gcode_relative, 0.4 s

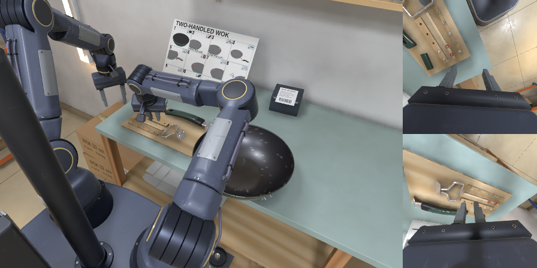R 450 191 97, 32 17 -93, -49 87 -1, 17. L 435 367 115, -3 -4 -100, -85 52 1, 61. Base. Camera -153 -374 746, 63 38 -67, 52 -85 0

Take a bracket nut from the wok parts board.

T1 G91 G1 X0.6 Y7.9 Z-38.6 A0.2 B-0.1 C0.5 S17.4
T2 G91 G1 X7.9 Y77.0 Z-8.8 A1.6 B-0.9 C23.6 S60.8
